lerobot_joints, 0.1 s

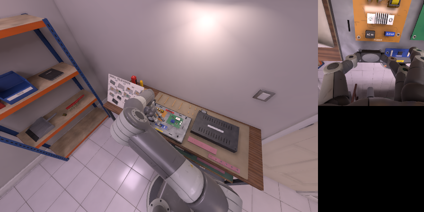R joints -87 62 -49 89 35 65 95, 410 489 938, 0 -4 -100, -2 -100 4, 54, tips 0 -40 176, 30 109 169, 0 37 178, -30 108 170. Torso joints 881. Base. Head 28 52. Camera 6 192 1743, 54 29 -79, 47 -88 0
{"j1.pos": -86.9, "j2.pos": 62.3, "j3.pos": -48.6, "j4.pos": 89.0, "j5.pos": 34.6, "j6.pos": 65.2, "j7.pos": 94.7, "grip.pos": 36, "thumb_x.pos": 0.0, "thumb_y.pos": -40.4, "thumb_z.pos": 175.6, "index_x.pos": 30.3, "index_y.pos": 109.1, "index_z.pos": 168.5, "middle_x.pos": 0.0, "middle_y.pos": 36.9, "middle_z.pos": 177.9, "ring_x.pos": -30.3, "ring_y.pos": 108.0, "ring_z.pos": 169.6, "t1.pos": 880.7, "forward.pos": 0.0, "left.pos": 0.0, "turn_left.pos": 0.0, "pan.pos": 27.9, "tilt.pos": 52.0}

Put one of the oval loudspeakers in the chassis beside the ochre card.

{"j1.pos": -87.0, "j2.pos": 62.6, "j3.pos": -48.5, "j4.pos": 89.2, "j5.pos": 35.2, "j6.pos": 64.3, "j7.pos": 94.8, "grip.pos": 26, "thumb_x.pos": 0.0, "thumb_y.pos": -36.3, "thumb_z.pos": 175.0, "index_x.pos": 30.3, "index_y.pos": 108.7, "index_z.pos": 168.7, "middle_x.pos": 0.0, "middle_y.pos": 30.7, "middle_z.pos": 176.7, "ring_x.pos": -30.3, "ring_y.pos": 107.9, "ring_z.pos": 169.7, "t1.pos": 880.7, "forward.pos": 0.0, "left.pos": 0.0, "turn_left.pos": 0.0, "pan.pos": 27.8, "tilt.pos": 51.9}
